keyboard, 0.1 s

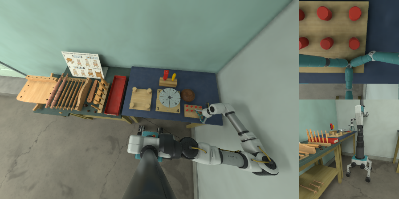R 496 1012 205, 0 100 0, 81 0 -59, 8, tips 0 -10 166, 9 5 167, -9 5 167. Base. Camera 1848, -1 93 36, 100 1 0

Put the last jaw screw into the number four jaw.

> r2 x3
